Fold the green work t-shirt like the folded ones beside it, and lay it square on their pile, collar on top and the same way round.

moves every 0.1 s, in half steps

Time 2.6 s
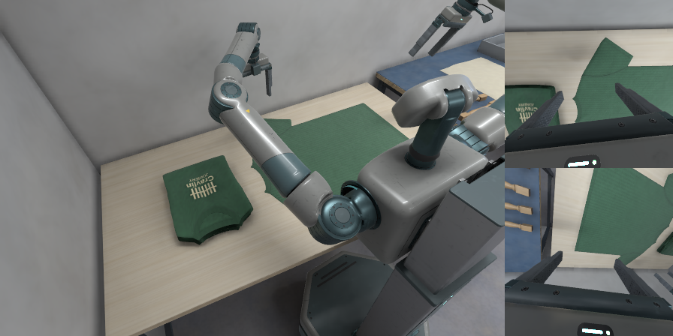C547 R654643524460590513418470452128e727612447 L487668503500600500587500549128e472615421

R527518508508488524500e537586504
R518520510511486523500e530588511
R509524514511484523500e524588516
R501526517514480520500e516590525
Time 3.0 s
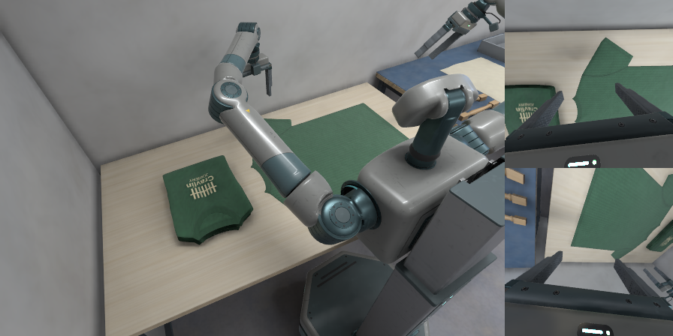C547 R659647526445582515427461443128e733627448 L487668503500600500587500549128e472615421

R494526519517478517500e509590529
R483528522521474516500e501590538
R475528526526470513500e494586543
R465528530530466511500e487580547
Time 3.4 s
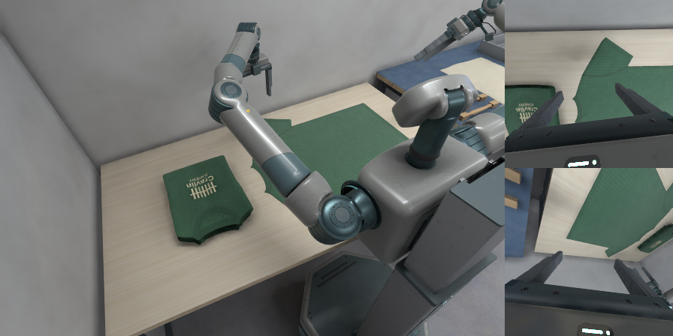C547 R657652530435575515440462430128e735641453 L487668503500600500587500549128e472615420

R454526534534464507500e478578555
R444524536537462504500e468576563
R434522538540460501500e460570569 Le504502504
R426520538541460499500e454560572
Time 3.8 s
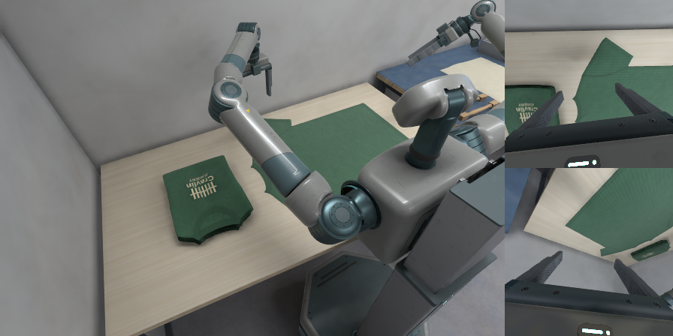C547 R650656536430570515458475413128e731653461 L487668503500600500587500549128e471615420

R413516537542458498500e448552577
R399514535542454498500e437544583
R390512530538456496500e432530582
R382514524535456494500e427516582
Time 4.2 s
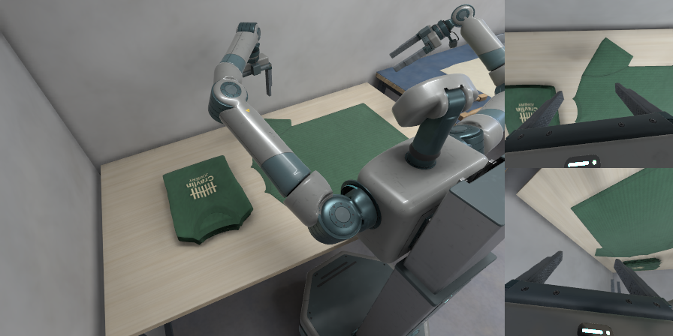C547 R635659542427567512480497402128e722660474 L487668503500600500587500549128e471614420

R375514517532458491500e420508581
R369518509526458489500e413496583
R364524502520460486500e408488579
R365534495516462482500e402482576
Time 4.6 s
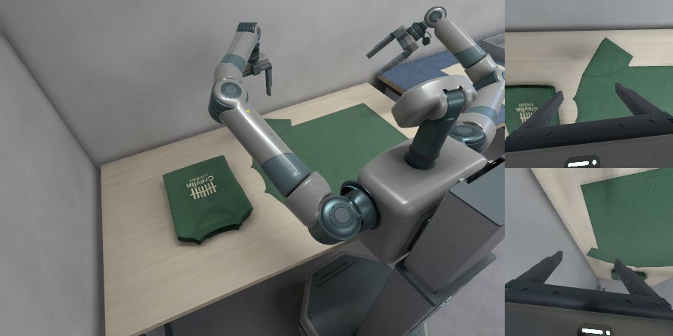C547 R614663545429570505505512401128e709660486 L487668503500600500587500549128e472615420

R369540487510464480500e401474572
R379546483506468476500e401466562 Le503500505
R391550478501474474500e407462553
R405550477500478473500e411458546
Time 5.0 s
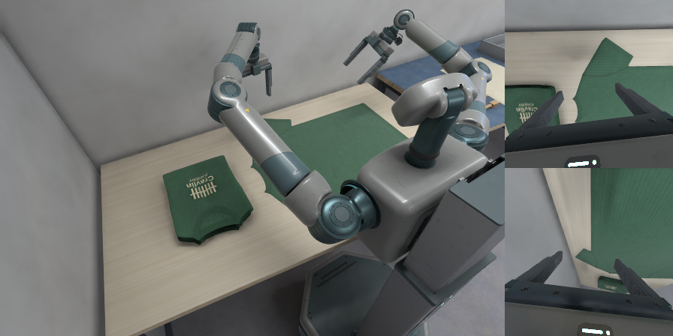C547 R596669544437577497523515404128e693655497 L487668503500600500587500549128e471614420

R417548476501480472500e414454539
R428546479501482472500e416454534
R438542479503486470500e417452530
R447540482503488470500e418452526
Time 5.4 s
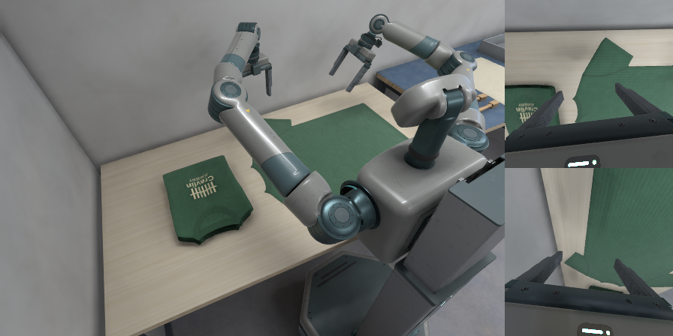C547 R581678540453587490537509408128e680648503 L487668503500600500587500549128e472614420

R455536484505490470500e423450520
R465530488505490470500e429448514
R474526490507490471500e431450511
R480520493508492473500e434448508
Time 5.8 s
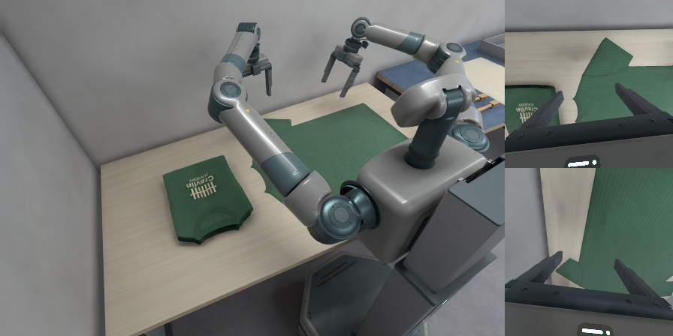C547 R575684539468594489544504410128e669639506 L487668503500600500587500549128e472614420

R486518495507494474500e439454505
R490512499509496475500e445454502
R494508500509496478500e448458502
R497506503509496478500e450460499
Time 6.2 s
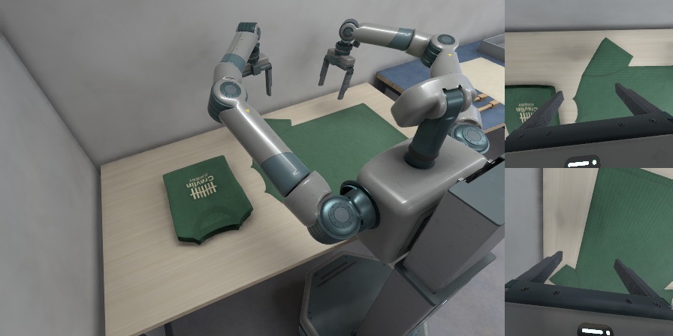C547 R573687539482598492547502412128e661632506 L487668503500600500587500549128e472614420

R499504504509498481500
R502500504508498483500e457466497
R503498505509498484500
R504496504508498485500e467470495
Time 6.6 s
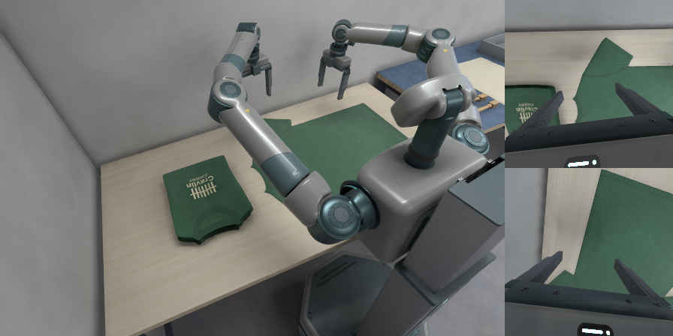C547 R573688540493600496548500413128e655626505 L487668503500600500587500549128e472614420

R504498504506500487500
R504496504504500490500
R504498501504500493500e480488498
R503496500
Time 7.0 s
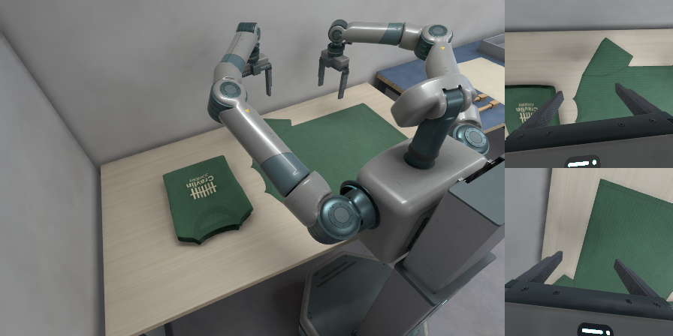C547 R574688541499600499549500413128e652623505 L487668503500600500587500549128e472614420

R501496499
hold
hold
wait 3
R500496494
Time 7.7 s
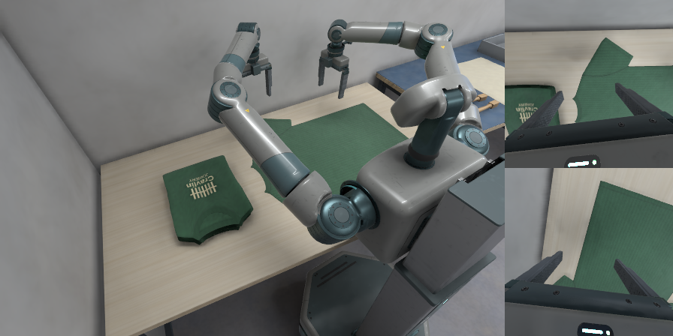C547 R574688541500600500549500413128e652622504 L487668503500600500587500549128e472614420

hold
hold
hold
hold
B500492495
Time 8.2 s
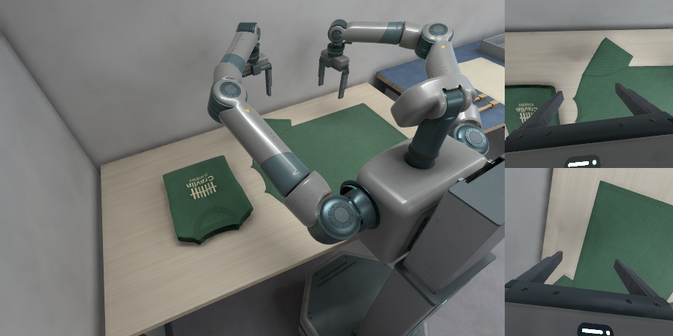C547 R574687541500600500549500413128e652622504 L487668503500600500587500549128e472614420

B499477487
B497461478
B496451471
B496446468
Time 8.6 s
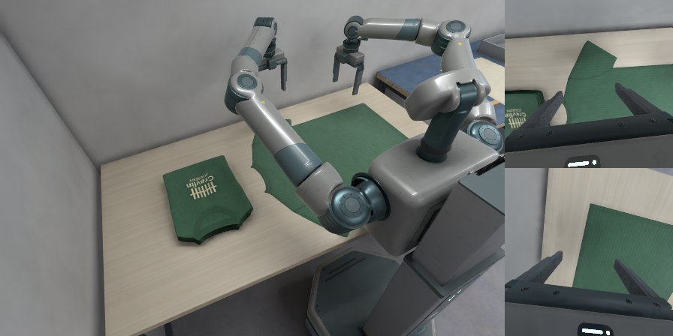C547 R597687548500600500544500410128e673622507 L508668515500600500590500543128e488614433

R500498497500500500500 B496449470
B497459476
B498475485
R490494493
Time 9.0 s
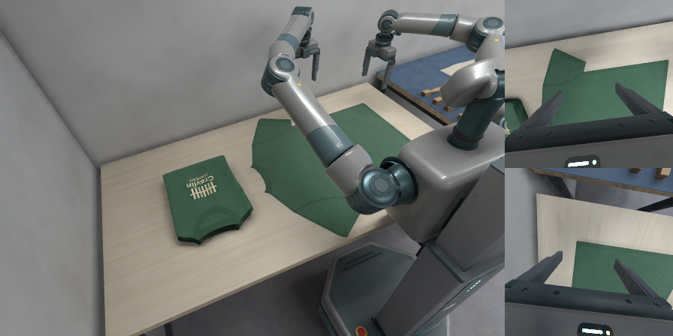C547 R628688555499600500537500407128e699621508 L538667529499600500593501537128e510614448

hold
hold
hold
hold
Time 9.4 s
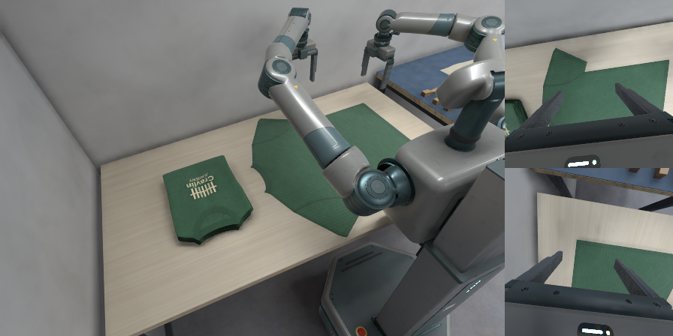C547 R626687554500600500537500407128e699621508 L535668528500600500593500537128e510614448

hold
hold
hold
hold
